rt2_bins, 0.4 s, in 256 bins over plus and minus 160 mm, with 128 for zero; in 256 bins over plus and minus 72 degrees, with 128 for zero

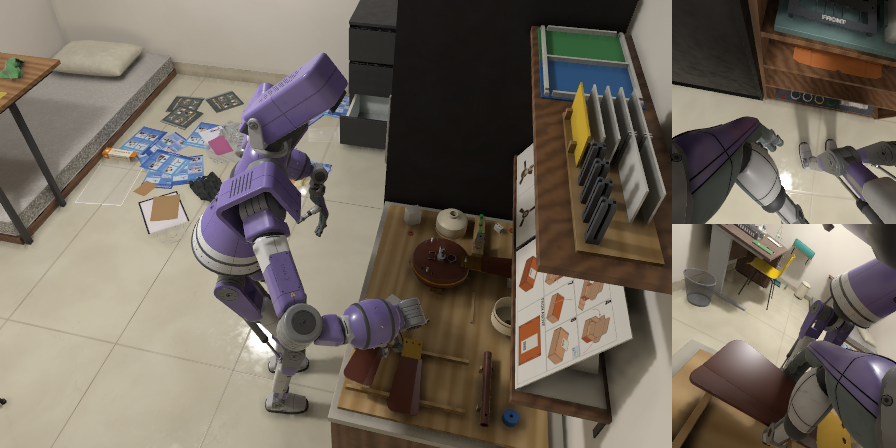R 315 -365 873, 5 -2 -100, -90 43 -6, 68, tips 15 4 125, 21 88 125, 4 87 125, -13 87 122. L 123 312 681, -59 -53 -61, -65 -12 75, 96, tips 15 12 123, 21 -106 124, 4 -106 125, -13 -107 122. Base. Camera 219 -1171 2181, 0 71 -71, 100 -2 -1

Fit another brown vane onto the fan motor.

0 141 185 169 128 128 88 114 128 128 128 128 128 128 128 128 128 128 128 128 128 128 128 128 128 128 0 128 128 128 128 128 128 128 128 128 128 128 128 128 128 128
